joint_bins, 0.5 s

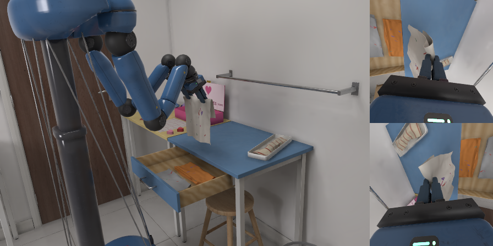R joints -24 16 123 -11 -112 -74, 527 -65 1102, 47 1 -88, -88 -1 -47, 9. L joints -23 15 124 -12 -112 -74, 526 74 1102, 48 0 -88, 88 1 48, 10. Torso joints 756. Base. Camera -299 -1306 1431, 47 83 -29, 86 -51 -7

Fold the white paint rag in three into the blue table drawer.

116 95 150 129 121 141 21 116 96 149 129 120 142 19 128 128 128 128
